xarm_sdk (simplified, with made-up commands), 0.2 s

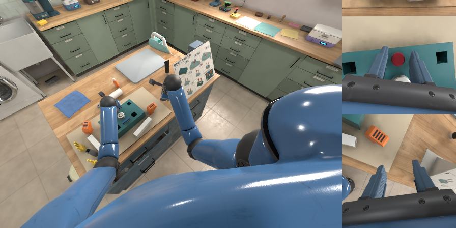R 589 -169 1106, 50 5 -87, 78 -46 42, 52. L 691 153 981, 49 9 -87, 19 -98 0, 43. Base. Camera 95 -25 1710, 49 -19 -85, -36 -93 0
right.set_servo_cartesian([589.1, -169.0, 1106.0, 154.3, -15.6, 66.7])
right.set_gripper_position(468)
left.set_servo_cartesian([691.4, 152.8, 980.6, 180.0, -29.9, 11.1])
left.set_gripper_position(386)
base.move(0.0, 0.0, 0.0)

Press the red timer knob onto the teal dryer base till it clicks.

right.set_servo_cartesian([588.9, -169.1, 1105.9, 154.2, -15.6, 66.7])
left.set_servo_cartesian([694.2, 153.0, 991.8, 180.0, -29.9, 11.1])
base.move(0.0, -0.1, 0.0)
